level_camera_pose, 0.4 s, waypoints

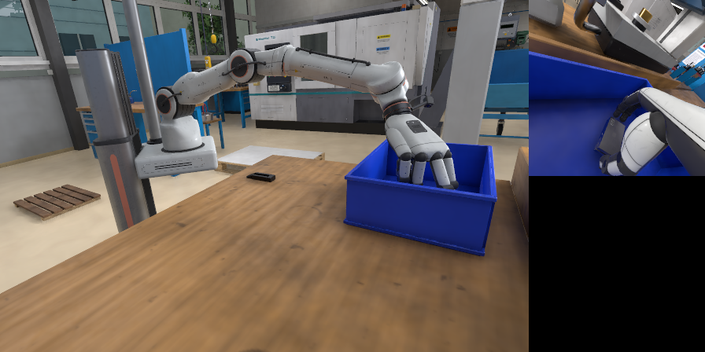R 349 308 634, 0 100 -2, 19 -2 -98, 90, tips 21 11 177, 33 122 178, 9 122 178, -14 58 90, -31 57 81. Camera 346, -2 34 94, 100 7 0
R587577409500600498519498402090t500500500i500500500m500500500r500500500l500500500

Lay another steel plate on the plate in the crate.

R586563409500600498519498402090r500500503l501500502
